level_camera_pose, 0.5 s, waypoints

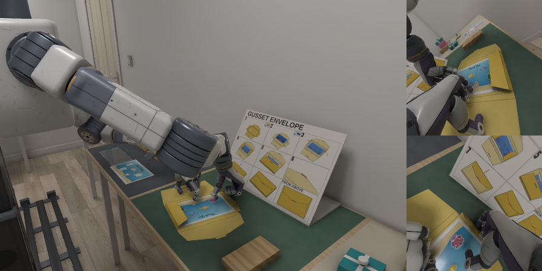R 60 532 826, -26 95 -19, 77 32 55, 37, tips 15 11 114, 15 83 114, 6 44 74, -9 40 66, -21 39 60. L -69 540 856, 4 100 -3, -74 5 67, 37, tips 15 -11 113, 15 -82 115, 6 -44 74, -10 -40 66, -21 -39 60. Base. Camera 547, -1 34 94, 100 2 0
R515633456474595481577532555037t500500500i500500500m500500500r500500500l500500500 L483635464504600497426505567037t500500500i500500500m500500500r500500500l500500500 B500500500

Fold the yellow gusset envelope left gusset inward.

R514632456474595481577533555037m500500501 L482638464502600498426502567038t501501500i500499501l500500501
